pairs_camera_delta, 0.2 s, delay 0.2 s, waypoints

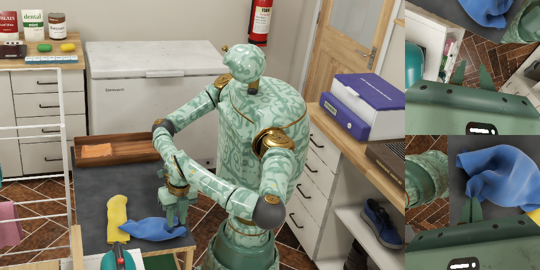R -111 287 1688, -12 87 47, -78 21 -59, 2. L -81 268 1450, -8 86 50, 90 -16 42, 31. Base. Camera 1132, 8 -86 -50

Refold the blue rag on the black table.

R: position x=-4 y=-19 z=+12 rotation rx=-0.2 ry=+3.9 rz=+1.9 grip=-2 | L: position x=+0 y=+0 z=+1 | base forward=+0 left=+0 turn_left=+0.0
